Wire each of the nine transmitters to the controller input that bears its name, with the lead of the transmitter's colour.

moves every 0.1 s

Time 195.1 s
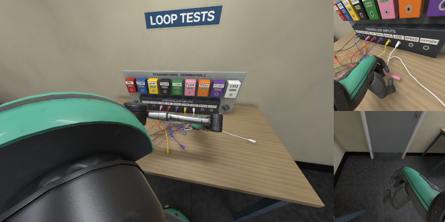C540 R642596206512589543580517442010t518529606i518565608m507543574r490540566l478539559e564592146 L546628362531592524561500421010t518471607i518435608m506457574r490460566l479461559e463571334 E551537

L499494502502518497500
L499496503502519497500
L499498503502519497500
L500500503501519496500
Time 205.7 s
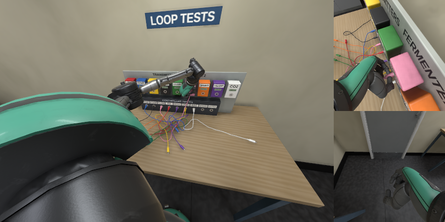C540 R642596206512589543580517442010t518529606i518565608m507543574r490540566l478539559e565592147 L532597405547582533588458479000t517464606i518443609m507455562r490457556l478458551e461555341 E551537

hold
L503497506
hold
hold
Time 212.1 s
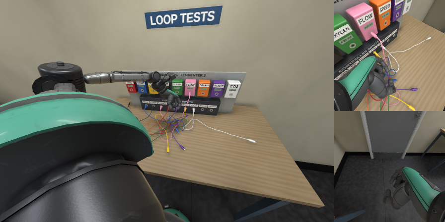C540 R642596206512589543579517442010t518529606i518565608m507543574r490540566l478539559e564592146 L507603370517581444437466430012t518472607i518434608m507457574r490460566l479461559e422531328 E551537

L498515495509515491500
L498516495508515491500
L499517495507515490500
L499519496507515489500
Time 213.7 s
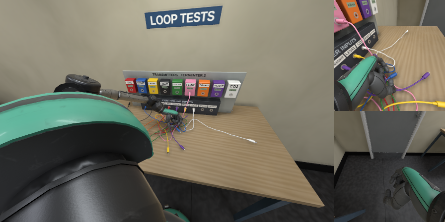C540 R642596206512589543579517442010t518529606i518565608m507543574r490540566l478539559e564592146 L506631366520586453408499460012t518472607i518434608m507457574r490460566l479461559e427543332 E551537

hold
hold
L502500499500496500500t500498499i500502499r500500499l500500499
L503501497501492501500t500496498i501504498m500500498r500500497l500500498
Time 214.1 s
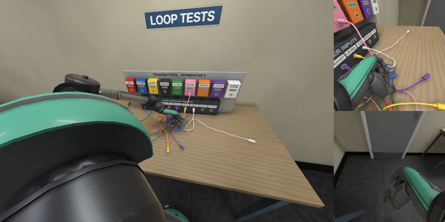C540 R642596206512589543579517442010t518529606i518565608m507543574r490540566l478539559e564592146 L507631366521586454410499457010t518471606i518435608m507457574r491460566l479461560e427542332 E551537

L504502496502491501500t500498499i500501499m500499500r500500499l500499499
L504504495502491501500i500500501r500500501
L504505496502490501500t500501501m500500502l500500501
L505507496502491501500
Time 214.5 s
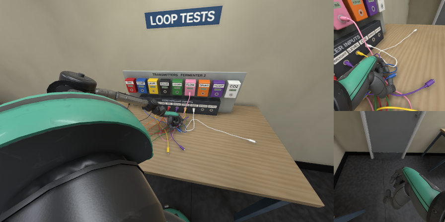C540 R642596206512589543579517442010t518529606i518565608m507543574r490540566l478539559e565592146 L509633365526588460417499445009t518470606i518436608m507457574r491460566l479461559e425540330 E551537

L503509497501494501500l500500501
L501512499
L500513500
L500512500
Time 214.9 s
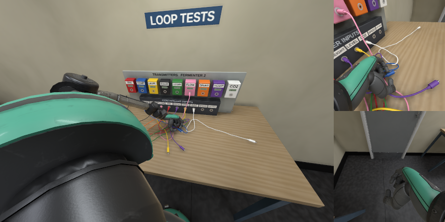C540 R642596206512589543579517442010t518529606i518565608m507543574r490540566l478539559e564592146 L510637364527588462419499442009t518470606i518436608m507457575r491460566l479461560e425542331 E551537

L500509500
L500507499r499500500
L499506499m499499500
Lr499499500
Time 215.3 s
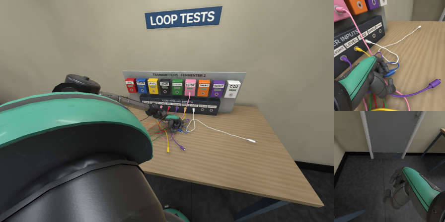C540 R642596206512589543579517442010t518529606i518565608m507543574r490540566l478539559e564592147 L510639365527589462419500441009t518470606i518436607m506457574r490460566l479461560e426543332 E551537

Li499499501r500499500
Ll500500499
hold
Ll500501499
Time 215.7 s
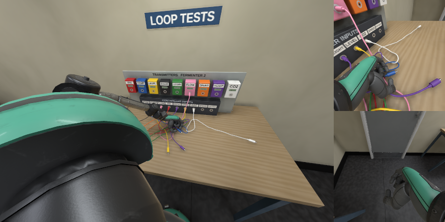C540 R642596206512589543579517442010t518529606i518565608m507543574r490540566l478539559e564592147 L510639365527589463419500442010t518470606i517435608m506456574r490460566l479461559e426543331 E551537

hold
hold
L500502498500500501500m501500500l501500500
L501501497503499504500
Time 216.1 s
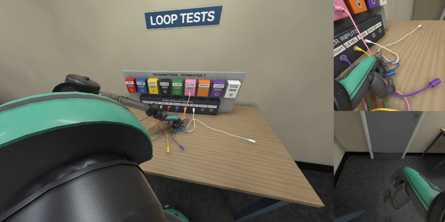C540 R642596206512589543579517442010t518529606i518565608m507543574r490540566l478539559e564592146 L510639365526590464419500441010t518471606i517435608m506456574r490459566l479461559e426543331 E551537

L501500496506497507500
L502498496507496507500i500501500
L503498496507496506500m500501500
L504499496507497505500r500500501
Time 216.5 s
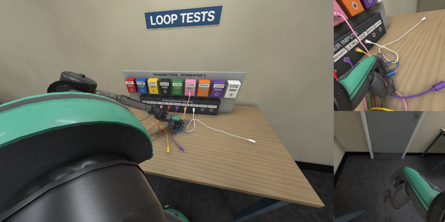C540 R642596206512589543579517442010t518529606i518565608m507543574r490540566l478539559e565592146 L510639364519595475422498437010t518471606i517435608m507456575r490459566l479461559e425540330 E551537

L504500496506497505500l500500501
L503500498505497504500
L502503500504498502500
L501505501m499500500r500501500
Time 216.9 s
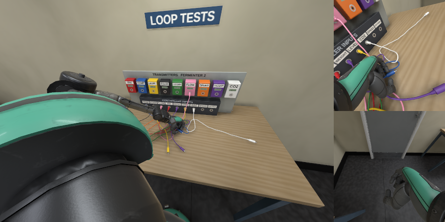C540 R642596206512589543579517442010t518529606i518565608m507543574r490540566l478539559e565592146 L511639363515597481424499435009t518471606i518436608m507457574r490460567l479461560e424540330 E551537

L500506500
hold
L500503499r500500499
hold
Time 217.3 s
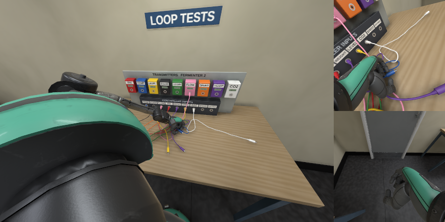C540 R642596206512589543580517442010t518529606i518565608m507543574r490540566l478539559e565592146 L511640364516597482424500435009t518470606i518436608m506457574r490460567l479461560e425541331 E551537

hold
L501502499
L502502499t500497500i500503500m500499500
Lt500495500i501505500
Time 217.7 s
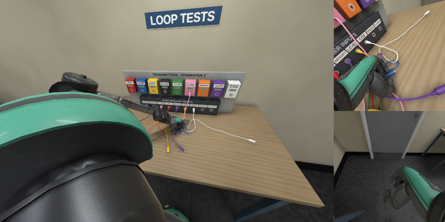C540 R642596206512589543579517442010t518529606i518565608m507543574r490540566l478539559e565592146 L512640364515597482424500435007t518469607i518437608m506457574r490460566l479461560e425541331 E551537

L501502499
Li501505500
Li500505500
Lt500498500i499500500
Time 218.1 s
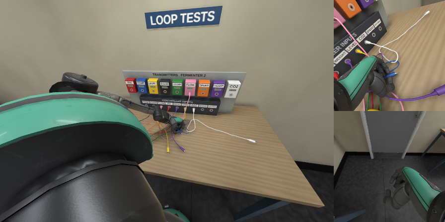C540 R642596206512589543579517442010t518529606i518565608m507543574r490540566l478539559e565592146 L512640364516597482424500435002t518466607i518442608m506456574r490460566l479461560e425541331 E551537

Lt500499498i500503498l500500499
Lt501491495i502510495m500500498r500499498l500500498
Lt501485491i503516491m500500497r500500497l501500497
Lt502484491i504517490m500500497r500500497
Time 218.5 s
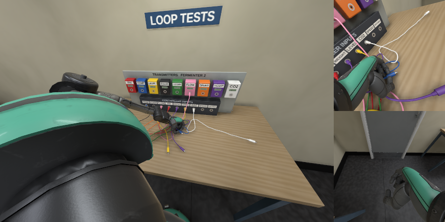C540 R642596206512589543579517442010t518529606i518565608m507543574r490540566l478539559e564592146 L512640364516597482424500435000t518465606i519443608m506456571r490460563l479461558e425541331 E551537

Lt501483490m500500497r500500497l501499497
Li503517489m500500497r500500497
Lm500500497r500500497l500500498
Lm500500497r500500497l500500498
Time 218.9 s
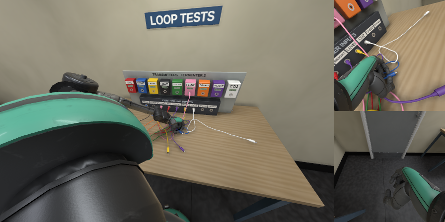C540 R642596206512589543579517442010t518529606i518565608m507543574r490540566l478539559e565592146 L512640363515597482424500435000t518465606i519443608m506456568r490460560l479461555e425541331 E551537

hold
Lm500500497r500499497l500499498
hold
hold
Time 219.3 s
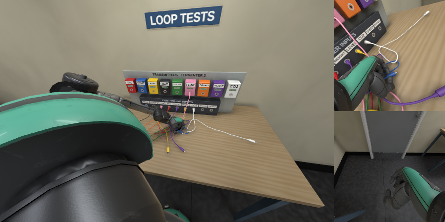C540 R642596206512589543579517442010t518529606i518565608m507543574r490540566l478539559e564592146 L512640363515597482424500435000t518465606i519443608m506456565r490459558l479460553e425541331 E551537

Lm500499498r500499498l500499498
L501498498
L504493494
L510488489r499499499
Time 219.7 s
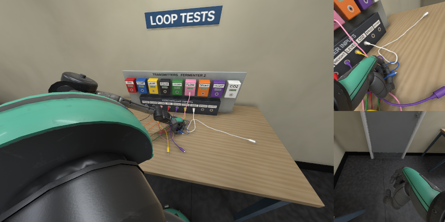C540 R642596206512589543579517442010t518529606i518565608m507543574r490540566l478539559e565592146 L513639362515597482424500435000t518465606i519443608m506455563r490458556l478459551e425541331 E551537

L516485483t501486492i502514491l500499500
L522485478t500491495i501510494m500499499r499499499l500499499
L524488475t500492496i501509495
L525492474r500499500
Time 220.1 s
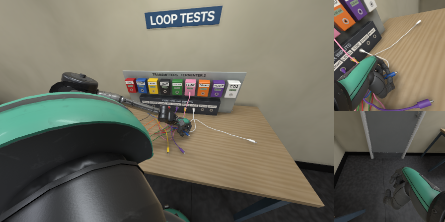C540 R642596206512589543579517442010t518529606i518565608m507543574r490540566l478539559e565592146 L521634354515597482424500435001t518465606i518444608m506454562r490457555l478458550e425541331 E551537

L524495475
L524498475l500500501
L524501474
L525504473e517516507
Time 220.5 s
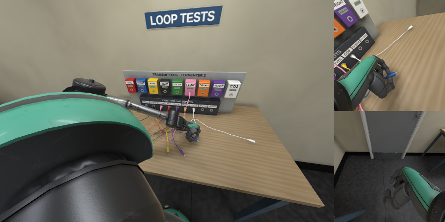C540 R642596206512589543579517442010t518529606i518565608m507543574r490540566l478539559e565592146 L532633342515597481424500435001t518465606i519443608m506454562r490456556l477458551e429546333 E551537

L524507475
L522510478
L516514482
L511514488
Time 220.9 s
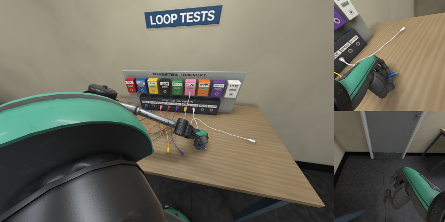C540 R642596206512589543579517442010t518529606i518565608m507543574r490540566l478539559e564592146 L540637333515597482424500435001t518465606i519443608m506454562r490456556l477458551e437554335 E551537

L505513494
L502510497t500496498i500505498
L501505499t501500500i500501500
Lt500501500i500499500
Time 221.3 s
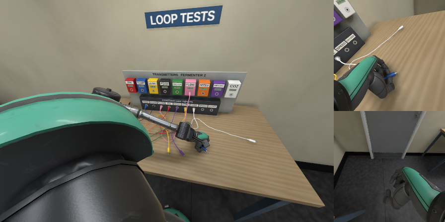C540 R642596206512589543580517442010t518529606i518565608m507543574r490540566l478539559e565592146 L542640332516597482424500435001t518465606i518444608m506454562r490456556l477458551e439557335 E551537

L500502499499500501500t500502500i500498500
Lt500502500i500497500
Lt500503500i500497500
Lt499506501i499492500m500501504r500502503l501502502
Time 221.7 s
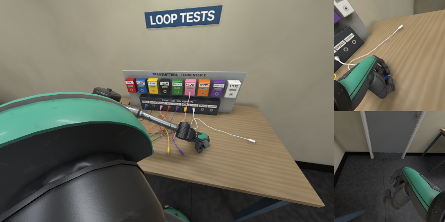C540 R642596206512589543579517442010t518529606i518565608m507543574r490540566l478539559e564592146 L541641332515597481424499435006t518469606i519440608m506454562r490457556l477458551e439557335 E551537

Li499492500m500501506r500501503l500501502
Lt500501500i499493500r500502506l500501504
Lt500499500i499498500m500500506r500501504l501501503
L500497501i500501500m500501507r500502507l502502506
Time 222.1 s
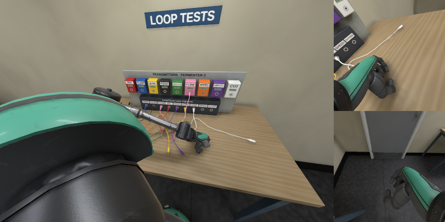C540 R642596206512589543579517442010t518529606i518565608m507543574r490540566l478539559e565592146 L541641332515597481424499435012t518471606i517433608m506456570r490459562l478460555e439557335 E551537

L499491501t500497499i500504499m500501504r500501504l501501504
L499486500t500496498i501506498m500500498r500500499l500500499
L498483498t500496498m500500497r500500497l501500497
L497485497t500502501i500499501m500500502r500500502l500500502
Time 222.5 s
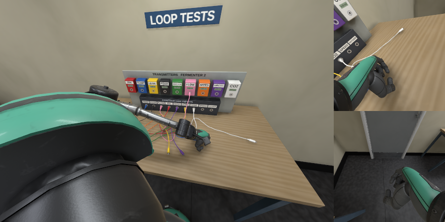C540 R642596206512589543579517442010t518529606i518565608m507543574r490540566l478539559e565592146 L541636332515597481424499435005t518468605i518438606m506456570r490460563l479461556e437554335 E551537

L496489496m500501504r500500502l501501503
L496494496m500500502r500500502l500500502
L498497498m500500501r500500501l500500501
hold
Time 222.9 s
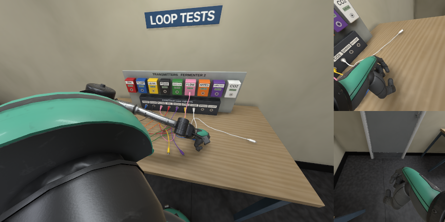C540 R642596206512589543579517442010t518529606i518565608m507543574r490540566l478539559e565592146 L540633331515597481424499435009t517471606i518435608m506457573r490460566l479461559e436552335 E551537

hold
L499490501500499500500
L498480503499497499500
L496477506498491497500
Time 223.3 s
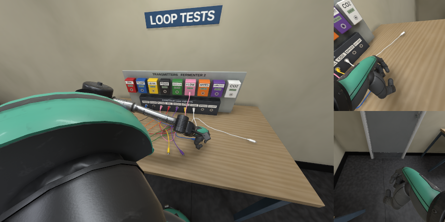C540 R642596206512589543579517442010t518529606i518565608m507543574r490540566l478539559e564592146 L539627332517597481426499432010t517471606i518435608m506457574r490460566l479461560e434550335 E551537

L494481509496486496500
L493488510495483495500
L492493511496483494500
L492498510496483494500
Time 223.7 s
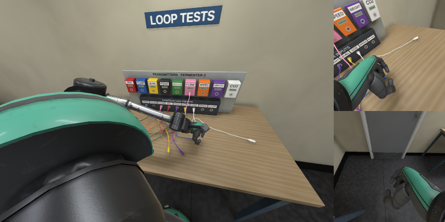C540 R642596206512589543580517442010t518529606i518565608m507543574r490540566l478539559e565592146 L537623336529594480445500417010t517471606i518435608m506457574r490460566l479461560e430546333 E551537

L492500510496483494500
L492503510497482494500
L492504510498482493500t500501500i500499500
L492507510498483493500
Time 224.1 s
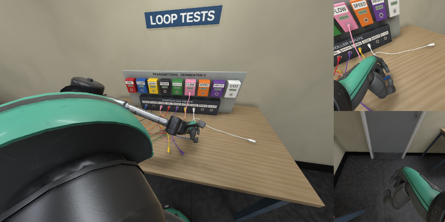C540 R642596206512589543579517442010t518529606i518565608m507543574r490540566l478539559e565592146 L534624340542590486467500405010t517471606i518435608m506457574r490460566l479461560e429545333 E551537

L492510511498483493500t500501500
L493514510498485494500t500501500
L494516508499488496500
L496517506500493498500
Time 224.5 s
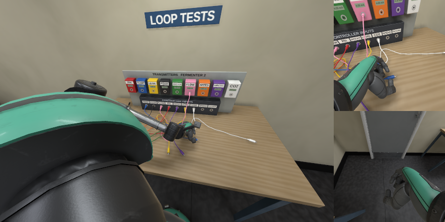C540 R642596206512589543580517442010t518529606i518565608m507543574r490540566l478539559e565592146 L531630344551586493486500401011t518472606i518434608m506457574r490460566l479461560e429548332 E551537

L498517503
L499511502500500500500
hold
hold
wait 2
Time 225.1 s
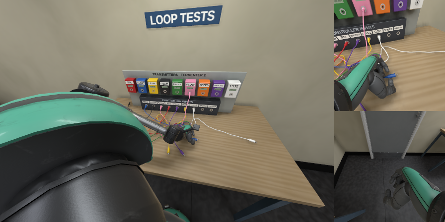C540 R642596206512589543579517442010t518529606i518565608m507543574r490540566l478539559e565592146 L531633345551586493487500401011t518472606i518434608m506457574r490460566l479461560e430551332 E551537

L503503503500504500500
L505506506500507500500t500497499i500503499r500500499l500500499
L505509506500507500500t500499500i500501500r500499500l501500500
L503510504500505500500t500498499i500502499r500500499
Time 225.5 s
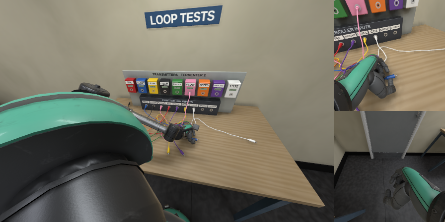C540 R642596206512589543580517442010t518529606i518565608m507543574r490540566l478539559e565592146 L532635346550586490481500402010t518471606i518436608m506457574r490460566l478461559e431551333 E551537

L501512502500503500500t500500501i500499500r500500501
L500511501
L500508500t500501500
L500505500
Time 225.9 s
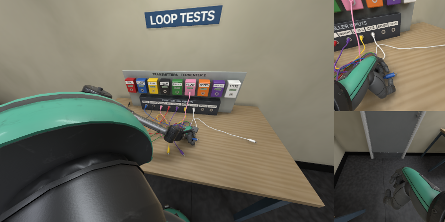C540 R642596206512589543579517442010t518529606i518565608m507543574r490540566l478539559e565592146 L533640347550586488477499403009t518471607i518435608m506457574r490460566l479461560e432554333 E551537

hold
L500501500
Lt500498501i500502501
Lt500496501i500504501
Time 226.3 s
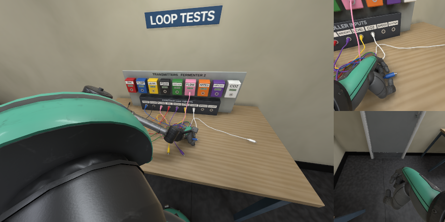C540 R642596206512589543580517442010t518529606i518565608m507543574r490540566l478539559e565592146 L533641347550586488477500403009t518470606i518436608m506457574r490460566l479461560e432554333 E551537

Li500505500
Lt499497500i500505500
Lt499498500i500505500
Lt499498500i500505500
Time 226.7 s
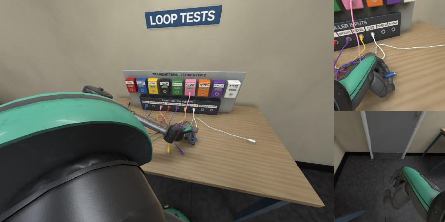C540 R642596206512589543579517442010t518529606i518565608m507543574r490540566l478539559e565592146 L533640347550586488477500403003t518467607i518441608m506457574r490460566l479461560e432554333 E551537

Li500503500
Lt500495497i501506497m500500499r500500498l500500499
Lt501488493i503512492m500500497r500500497l500500498
Lt502483490i504517489m500500497l500500497
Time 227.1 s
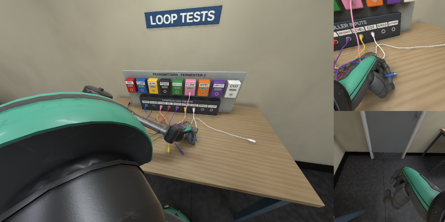C540 R642596206512589543579517442010t518529606i518565608m507543574r490540566l478539559e565592146 L533641347550586488477500403000t518465605i522443607m506457572r490460564l479461558e432554333 E551537

Lm500500497r500500497
Li500515491m500500497r500500497l501499497
Lm500500497r500500497
Lm500500497r500500497l501499498
Lm500500497r500500497l500500498
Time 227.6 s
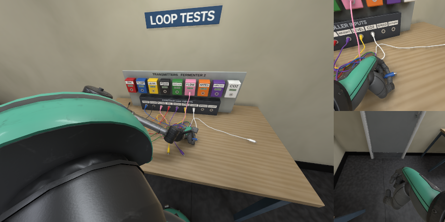C540 R642596206512589543580517442010t518529606i518565608m507543574r490540566l478539559e565592146 L533641347550586488477499403000t518465605i519444607m506457568r490460561l479460555e432554333 E551537

L500499501
L500490504500499499500m500500497r500499497l500500498
L500477507500497499500t502486492i503514492m500499498l500499498
L497463513499494500500t501490495i502510495m500499498
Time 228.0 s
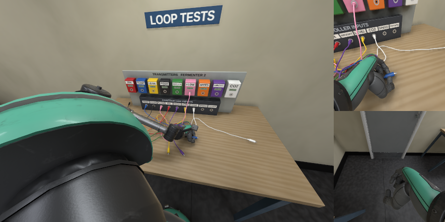C540 R642596206512589543579517442010t518529606i518565608m507543574r490540566l478539559e565592146 L533636349551585489479500402000t518465605i519444607m506457564r490459557l479460552e431552332 E551537

L491456517498492500500t500494497i501507497m500499498r500499499
L483457520498489501500t501493497i502508496m500499499l500499499
L476464522497487502500t501492496r499499499
L473471522496486503500t501490495i502510494r499499499
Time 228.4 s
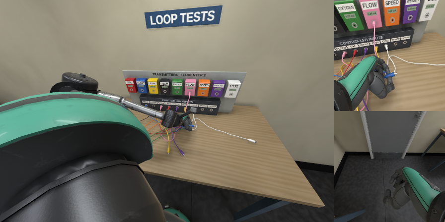C540 R642596206512589543580517442010t518529606i518565608m507543574r490540566l478539559e565592146 L528621356551586494492497400001t518465606i519443608m506455563r490458556l478459551e425539331 E551537

L471477522496485503500t501488494i501512493r499499499
L469482522497484504500t501489495i501511494
L468485521497484504500t501493497i499507496r500499500e488486490
L468487520496484503500t503493497e489486490
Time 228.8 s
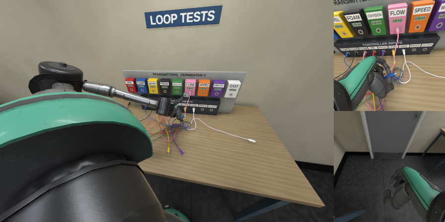C540 R642596206512589543580517442010t518529606i518565608m507543574r490540566l478539559e564592146 L513612366547588501517492402001t516465606i520444608m506455563r490457556l478458550e420531327 E551537

L467488520497484502500e491487490
L466490519497484503500e492487491
L467490519497483503500
L467490519497483502500
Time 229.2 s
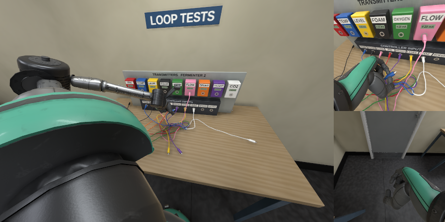C540 R642596206512589543580517442010t518529606i518565608m507543574r490540566l478539559e565592146 L500607375543590508541488409001t518465606i519444608m506455563r490457556l478458550e416526323 E551537

L466491519498483502500
L466490519499483502500
L467490518499483502500
L467490518499483501500
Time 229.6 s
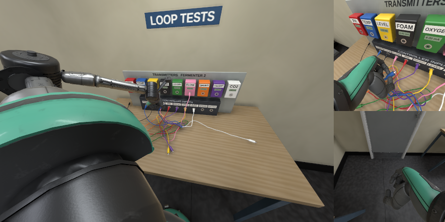C540 R642596206512589543579517442010t518529606i518565608m507543574r490540566l478539559e564592146 L485604383538591516562488422001t519465606i519444608m506455563r490457556l478458550e414522320 E551537

L467490518499483501500
L467490519499483501500
L468490518499484501500
L468490519500484501500
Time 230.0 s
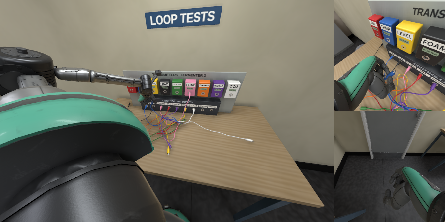C540 R642596206512589543580517442010t518529606i518565608m507543574r490540566l478539559e564592146 L471600391532592523579487440001t519466606i519444608m506455563r490457556l478458550e413520318 E551537

L469489520501483501500
L470490521501483500500
L472491522501484500500
L474493524501485500500
